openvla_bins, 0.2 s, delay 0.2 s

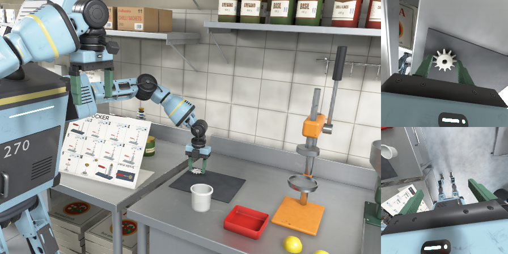R -257 -82 886, -5 95 30, -43 25 -87, 110. L 31 204 1587, -5 95 30, 93 15 -33, 55. Base. Camera 684, 5 -95 -29

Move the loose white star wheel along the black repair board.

128 128 128 128 128 128 255 128 129 129 128 128 128 105 128 128 128
